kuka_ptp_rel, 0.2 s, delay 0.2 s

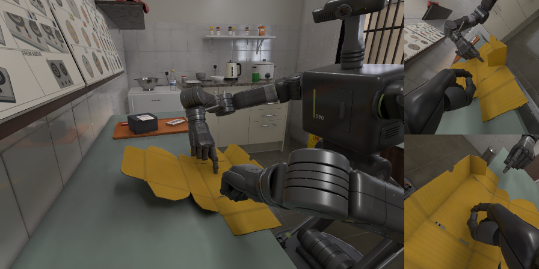R joints 80 30 -62 86 90 -83 -39, 528 -81 838, 0 -12 -99, 0 99 -12, 0, tips 33 78 94, 29 110 121, 5 40 64, -10 38 59, -22 38 55. L joints 61 41 -27 80 105 -87 -65, 551 215 877, 11 -34 -93, -2 94 -35, 0, tips 33 -78 94, 29 -110 122, 5 -41 64, -10 -38 59, -22 -38 54. Torso joints 183. Base. Camera 745 562 1169, -29 -90 -33, -95 31 -1

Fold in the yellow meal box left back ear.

R: PTP_REL {A1 0.00, A2 0.02, A3 0.00, A4 0.08, A5 -0.01, A6 0.00, A7 0.06}
L: PTP_REL {A1 4.67, A2 -5.39, A3 -1.34, A4 -16.77, A5 -0.85, A6 -2.56, A7 -7.80}
